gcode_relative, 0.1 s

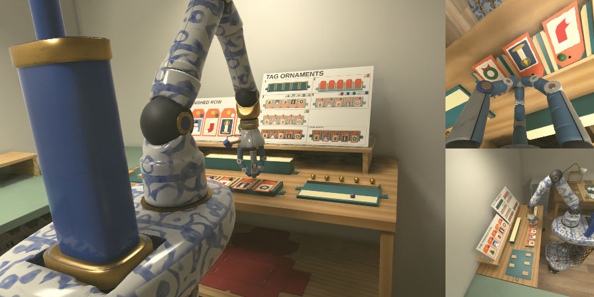R 451 -19 904, 0 -1 -100, 87 50 -1, 9, tips 0 -12 146, 10 6 146, -11 6 146. Base. Camera -490 -428 1248, 85 47 -24, 46 -88 -9

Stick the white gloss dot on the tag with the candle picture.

G91 G1 X0.3 Y1.4 Z-0.1 A0.0 B0.0 C0.0 S0.0
